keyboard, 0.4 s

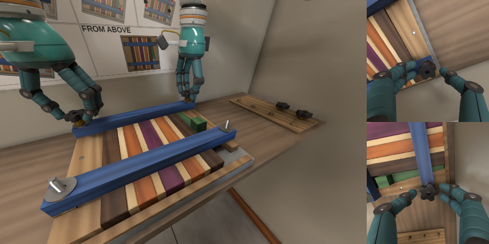R 15 119 345, -4 100 -1, -37 0 93, 45, tips 0 -31 146, 12 31 147, -12 31 146. L -224 121 220, 1 100 1, -100 1 -2, 46, tips 0 32 145, 12 -31 146, -12 -31 146. Base. Head -22 33. Camera 212, 0 55 84, 100 0 0

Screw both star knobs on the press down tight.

R> e2 x18 thumb 0 9 0 index 0 -9 0 middle 0 -8 0 L> e2 x21 thumb 0 -12 0 index 0 12 0 middle 0 11 0
